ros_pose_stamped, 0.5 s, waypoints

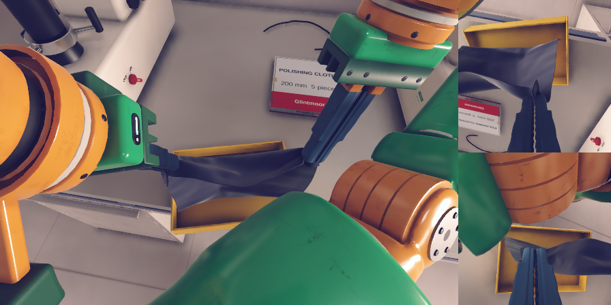R 158 -205 1061, -9 28 -96, 48 85 20, 2. L 248 -52 1062, 19 -34 -92, 52 83 -19, 2. Camera 106 -41 1296, 41 -29 -87, -58 -81 0
right_pose: {position: {x: 0.1577, y: -0.2048, z: 1.0610}, orientation: {x: -0.241, y: -0.959, z: -0.124, w: 0.077}}
right_gripper: {position: 0.0018}
left_pose: {position: {x: 0.2481, y: -0.0516, z: 1.0619}, orientation: {x: 0.256, y: 0.946, z: -0.141, w: 0.141}}
left_gripper: {position: 0.0019}

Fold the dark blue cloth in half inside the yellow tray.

right_pose: {position: {x: 0.1577, y: -0.2049, z: 1.0608}, orientation: {x: -0.241, y: -0.960, z: -0.123, w: 0.078}}
right_gripper: {position: 0.0053}
left_pose: {position: {x: 0.2482, y: -0.0516, z: 1.0619}, orientation: {x: 0.256, y: 0.946, z: -0.141, w: 0.143}}
left_gripper: {position: 0.0000}
